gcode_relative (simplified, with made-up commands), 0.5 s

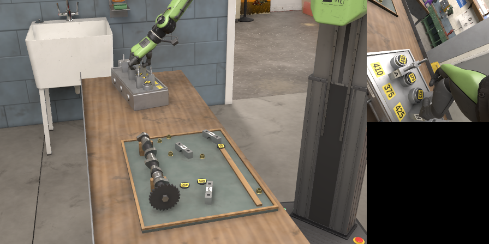R 348 -710 983, -7 -38 -92, 98 -18 0, 20, tips 17 22 107, 17 71 108, 7 43 74, -10 40 66. Base. Camera 1570 557 1562, -69 -58 -43, -64 77 -1

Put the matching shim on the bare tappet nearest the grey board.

G91 G1 X-0.7 Y0.4 Z41.5
